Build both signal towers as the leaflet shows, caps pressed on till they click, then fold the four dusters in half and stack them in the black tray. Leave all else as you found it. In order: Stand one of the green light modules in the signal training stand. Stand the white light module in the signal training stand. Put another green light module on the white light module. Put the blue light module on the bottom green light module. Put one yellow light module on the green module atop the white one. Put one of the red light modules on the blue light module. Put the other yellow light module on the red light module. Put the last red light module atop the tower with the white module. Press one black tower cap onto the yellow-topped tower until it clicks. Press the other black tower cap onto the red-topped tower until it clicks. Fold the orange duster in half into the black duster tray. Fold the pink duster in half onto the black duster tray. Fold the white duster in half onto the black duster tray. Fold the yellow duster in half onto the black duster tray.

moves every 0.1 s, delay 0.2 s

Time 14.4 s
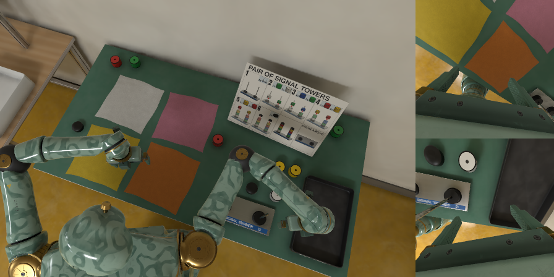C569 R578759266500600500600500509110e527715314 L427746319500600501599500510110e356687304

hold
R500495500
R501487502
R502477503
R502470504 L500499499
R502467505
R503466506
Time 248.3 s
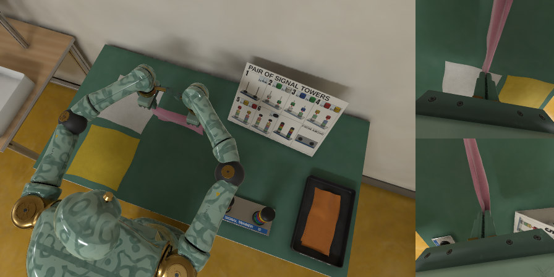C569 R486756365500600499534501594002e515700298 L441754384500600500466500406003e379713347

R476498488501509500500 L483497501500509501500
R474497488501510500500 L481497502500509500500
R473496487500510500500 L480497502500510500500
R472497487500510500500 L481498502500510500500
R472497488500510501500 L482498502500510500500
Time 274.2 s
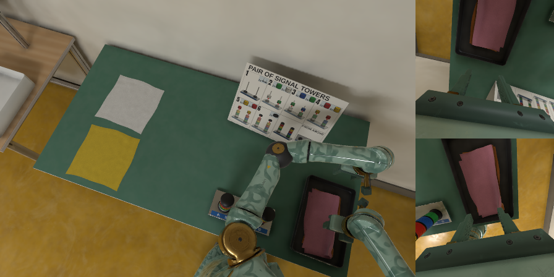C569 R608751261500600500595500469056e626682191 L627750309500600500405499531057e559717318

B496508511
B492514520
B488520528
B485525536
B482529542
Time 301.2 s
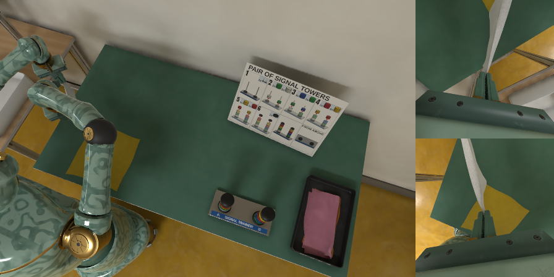C569 R359751364500600500591499542002e418682323 L340750412500600500409500458003e283719374

R499499499500500500500
hold
hold
hold
R500500499
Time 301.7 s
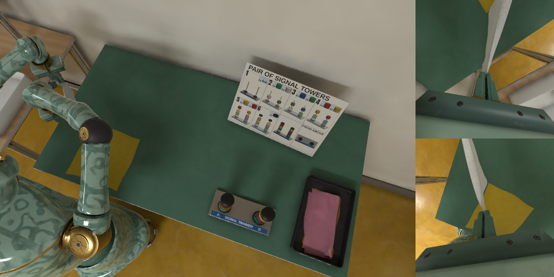C569 R356750363500600500592500539002e416681323 L339750412499600500408499461003e282719374

hold
hold
hold
hold
hold
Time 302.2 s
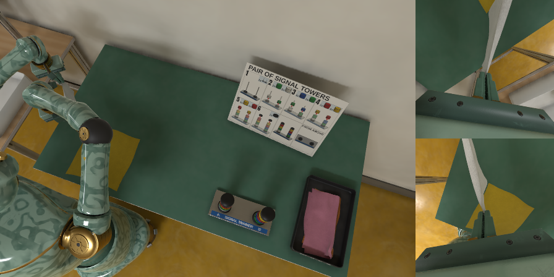C569 R356751363500600500592500539002e416681323 L339750412499600500408499461003e282719374

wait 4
B500499500
B501494499
L500499499 B501486497
R502499499 B502477496
B502470495
B503464494
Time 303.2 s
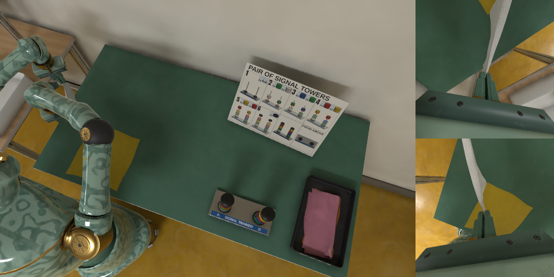C569 R359751362500600500592500539002e419681322 L342750411500600500408500461003e285719373

B503457493
B504451492
B504445491
B504441491
B505436490
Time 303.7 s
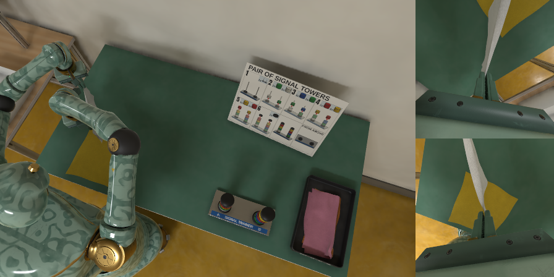C569 R383750355500600500593500537002e442681314 L367750404499600500407499463003e309719368

B505435489
B505432489
B505432489
B505430489
B505431489
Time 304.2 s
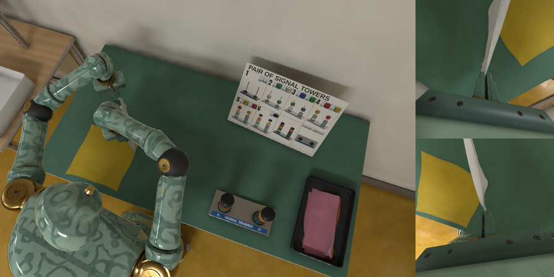C569 R421750342500600500594500533002e478681298 L407750392499600500406499467003e347719358

B505433489
B505435489
B505439490
B504444491
B503449492
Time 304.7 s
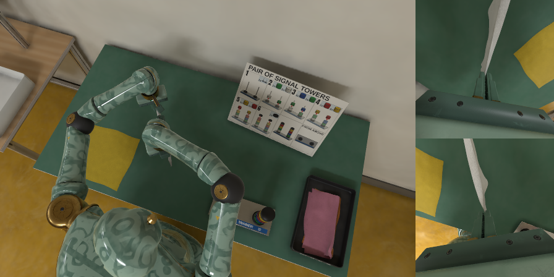C569 R460750327500600500596500529002e515681281 L449750377499600500404499471003e387719346

B503454492
B503461493
B503468495
B502476496
B501482497
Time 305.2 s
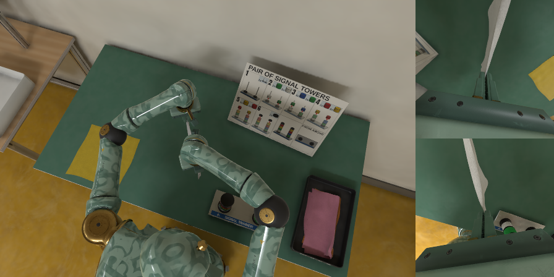C569 R489750315500600500597500526002e542681267 L479750365499600500403499474003e417719336

B501490498
B501496498
B503496494
B505492487
B508486480
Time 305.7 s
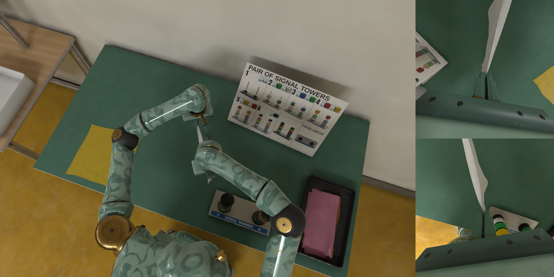C569 R498750311500600500597500525002e551681262 L488750361499600500403499475003e426719333

B511481473
B513477467
B515473461
B516469456
B518467453
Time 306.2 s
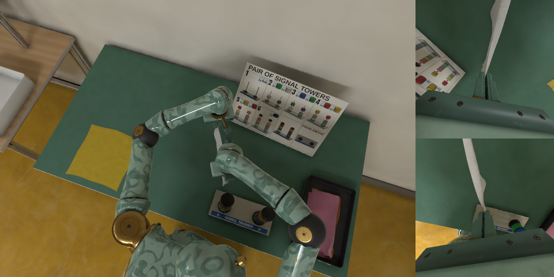C569 R516750308500600500599500516002e565681255 L511750359499600500401499484003e447719336

B519465451
B519463449
B519463448
B519464448
B519465450
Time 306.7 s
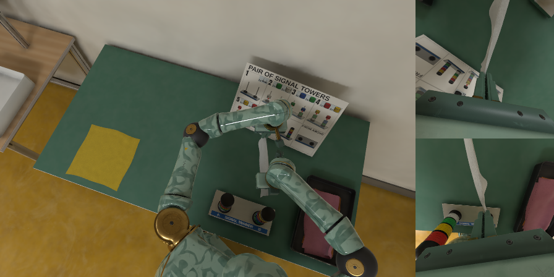C569 R556751296500600500600500498002e594681234 L560750347499600500400499502003e493719336

B518466453
B517469456
B516472460
B513476466
B511480472
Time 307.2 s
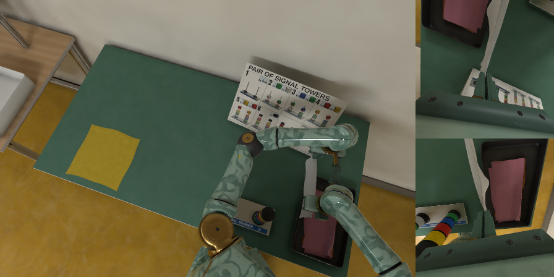C569 R593750275500600500598500479002e619681208 L607750325499600500402499521003e539719327

B508485478
B506489485
B503495493
hold
hold
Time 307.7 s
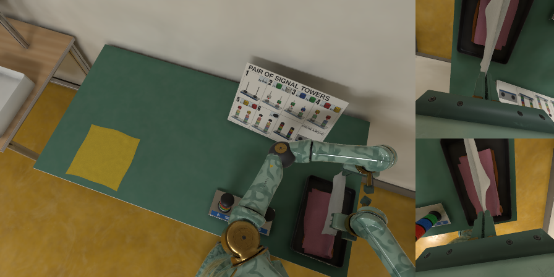C569 R611750262500600500595500469002e630681192 L630750309499600501405499531003e562719319

hold
hold
hold
hold
hold
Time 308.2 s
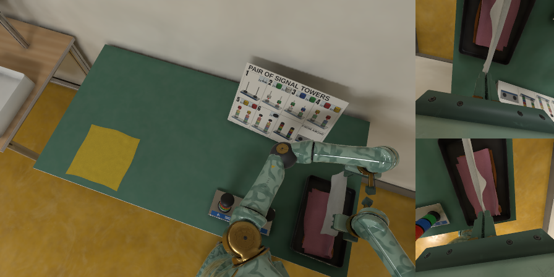C569 R612750261500600500595500469002e630681192 L631750309499600500405499531003e563719319

hold
hold
hold
hold
hold
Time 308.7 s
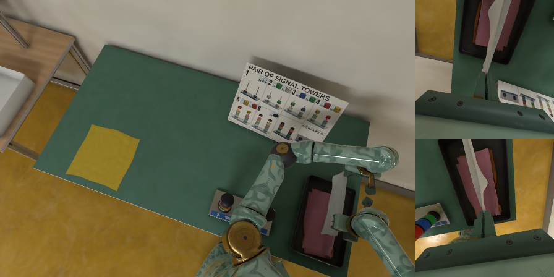C569 R612750261500600500595500469002e630681192 L631750309499600500405499531003e563719319

hold
hold
hold
hold
hold
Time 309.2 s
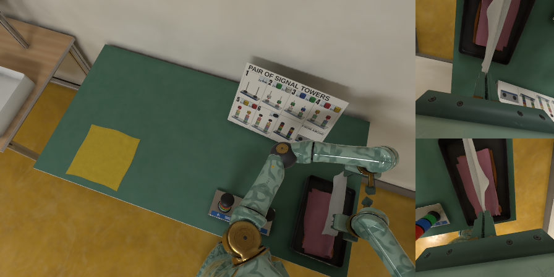C569 R612750261500600500595500469002e630681192 L631750309499600500405499531003e563719319

hold
hold
hold
hold
hold
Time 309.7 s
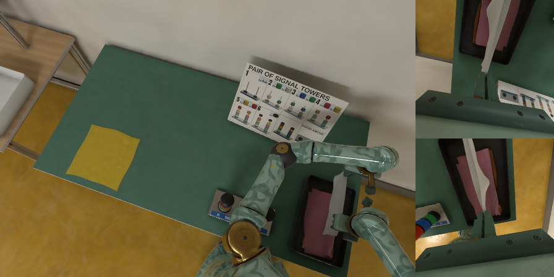C569 R612750261500600500595500469002e630681192 L631750309499600500405499531003e563719319

hold
hold
hold
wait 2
R496500498 L496499498
R491500497 L492500496
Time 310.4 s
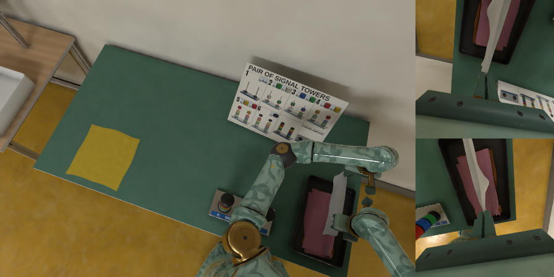C569 R612750261500600500595500469002e630681192 L631750309499600500405499531003e563719319

R487500495 L487500495e488494507
R484500493 L484501494e485493508
R481500492 L481500492
R479501492 L480500491
R479501492 L479501491499501500500
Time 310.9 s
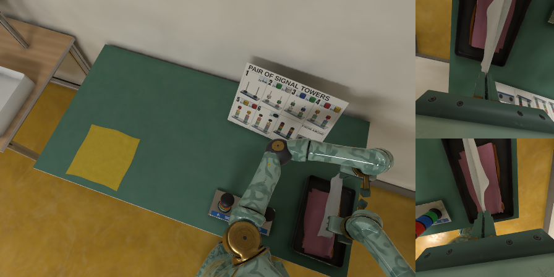C569 R606751259500600500595500469002e629680192 L626750307500600501405499531003e558717321

R479501492 L479501492
R478501491500501501500 L479501492
R479501492 L479501491
R481503493 L480503491
R482506493 L483505493
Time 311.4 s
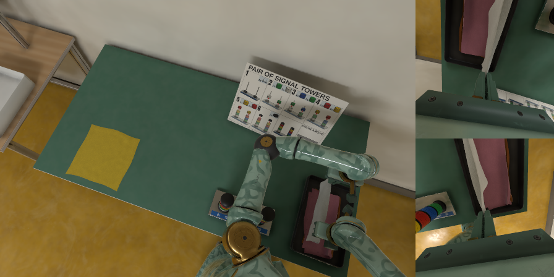C569 R595752255500600500595500468002e627676192 L614751303500600500405500532003e548717325

R487508495 L488508496
R493510498 L492510498
R496510499 L496509499
R498509500 L498508499
R500508499 L500508499
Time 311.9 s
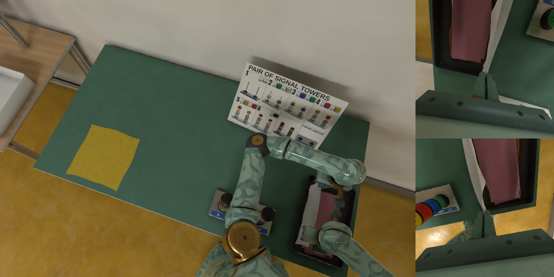C569 R587755252500600500595500468002e625676194 L607755300500600500405500532003e542719327

R502509499 L502510499500501501500
R504510499501500501500 L503510498501501502500
R505509498501500502500 L504508498501500502500
R507506497501500502500 L507505497501500502500
R508504496501500503500 L509504497501500502500
